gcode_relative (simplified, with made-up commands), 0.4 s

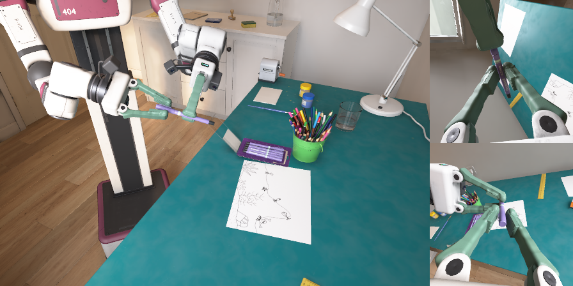R 549 132 311, 39 87 -30, 70 -50 -51, 11. L 568 185 297, 71 -50 -49, -58 -2 -82, 8. Camera 1113 58 632, -76 26 -60, 33 95 0

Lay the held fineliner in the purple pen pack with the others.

T1 G91 G1 X-2.6 Y-5.1 Z2.1 A-0.1 B0.0 C0.2 S0.2
T2 G91 G1 X0.0 Y0.0 Z0.0 A0.0 B0.0 C0.0 S0.0
